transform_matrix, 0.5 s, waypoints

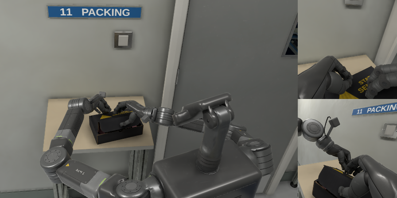R 563 48 971, 34 57 -75, 84 17 51, 44, tips 16 15 125, 21 75 126, 4 74 125, -12 75 121, -28 77 109. L 652 67 947, -6 -62 -78, -97 23 -10, 0, tips 14 -39 123, 21 -49 125, 4 -51 125, -13 -51 122, -27 -53 109. Base. Camera -492 490 2008, 68 -38 -63, -42 -90 8
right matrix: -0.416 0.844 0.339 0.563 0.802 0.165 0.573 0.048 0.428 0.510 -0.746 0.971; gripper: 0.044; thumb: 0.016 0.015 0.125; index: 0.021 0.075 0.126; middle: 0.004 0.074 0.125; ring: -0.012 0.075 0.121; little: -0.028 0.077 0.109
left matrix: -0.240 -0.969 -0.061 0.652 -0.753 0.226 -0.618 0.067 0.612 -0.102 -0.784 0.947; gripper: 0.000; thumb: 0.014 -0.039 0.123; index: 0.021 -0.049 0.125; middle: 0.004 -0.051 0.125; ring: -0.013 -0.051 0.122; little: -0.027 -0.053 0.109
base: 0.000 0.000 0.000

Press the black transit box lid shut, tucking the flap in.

right matrix: -0.459 0.782 0.422 0.578 0.795 0.149 0.588 0.046 0.397 0.605 -0.690 0.969; gripper: 0.030; thumb: 0.013 0.023 0.123
left matrix: -0.231 -0.970 -0.071 0.649 -0.754 0.225 -0.617 0.067 0.614 -0.089 -0.784 0.938; thumb: 0.015 -0.043 0.122; index: 0.022 -0.050 0.125; middle: 0.005 -0.051 0.125; little: -0.028 -0.053 0.109
